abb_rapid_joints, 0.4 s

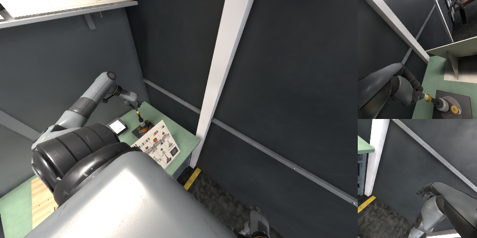R joints -48 17 -27 123 -22 -39 29, 287 -199 943, 0 1 -100, 100 0 0, 96, tips 17 -13 122, 29 106 123, 6 107 125, -18 107 121. L joints -24 55 34 87 95 -80 -76, 340 612 1091, 7 2 -100, -71 70 -4, 0, tips 17 -37 124, 24 -51 125, 6 -55 124, -14 -43 56. Torso joints 906. Base. Head 40 52. Camera 108 49 1654, 48 40 -78, 64 -77 0
T_ROB_R: MoveAbsJ [-47.8,16.6,-27.3,122.9,-21.6,-38.7,29.4], vmax, fine, tool0;
T_ROB_R: g_MoveTo 96.0;
T_ROB_R: Set_thumb [16.8,-12.8,121.9];
T_ROB_R: Set_index [29.1,106.0,123.5];
T_ROB_R: Set_middle [5.6,107.1,124.6];
T_ROB_R: Set_ring [-18.0,106.9,121.1];
T_ROB_L: MoveAbsJ [-23.7,54.7,34.0,87.1,95.3,-80.5,-75.7], vmax, fine, tool0;
T_ROB_L: g_MoveTo 0.0;
T_ROB_L: Set_thumb [17.1,-37.5,123.7];
T_ROB_L: Set_index [23.8,-51.1,125.1];
T_ROB_L: Set_middle [5.6,-55.3,124.1];
T_ROB_L: Set_ring [-13.6,-43.1,56.0];
Set_torso [905.9];
Set_base [0.0,0.0,0.0];
Set_head [40.0,51.6];

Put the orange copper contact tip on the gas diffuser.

T_ROB_R: Set_thumb [16.8,-12.7,121.9];
T_ROB_R: Set_index [29.1,105.9,123.5];
T_ROB_R: Set_middle [5.6,107.0,124.6];
T_ROB_R: Set_ring [-18.0,106.8,121.1];
T_ROB_L: MoveAbsJ [-23.0,54.9,33.6,86.1,95.2,-80.5,-76.1], vmax, fine, tool0;
T_ROB_L: Set_thumb [17.8,-47.4,120.6];
T_ROB_L: Set_index [23.5,-47.5,123.3];
T_ROB_L: Set_middle [5.6,-49.1,121.0];
T_ROB_L: Set_ring [-13.4,-42.6,56.3];
Set_base [-0.1,0.0,0.0];
